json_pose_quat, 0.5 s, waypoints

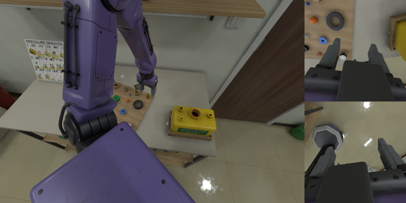R 416 -568 465, 0 0 -100, 0 -100 0, 94. L 370 394 204, 0 -1 -100, 30 -95 1, 62. Base. Head 48 56. Camera 98 53 748, 37 42 -83, 74 -67 0
{"right": {"position": [0.416, -0.568, 0.465], "rotation": [0.000, -1.000, 0.000, 0.000], "gripper": 0.094}, "left": {"position": [0.370, 0.394, 0.204], "rotation": [0.005, 0.989, 0.150, -0.001], "gripper": 0.062}, "base": [0.000, 0.000, 0.000], "head": [0.839, 0.977]}

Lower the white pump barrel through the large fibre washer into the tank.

{"right": {"position": [0.416, -0.569, 0.465]}, "left": {"position": [0.308, 0.595, 0.216], "rotation": [-0.001, 0.915, 0.403, -0.001]}}
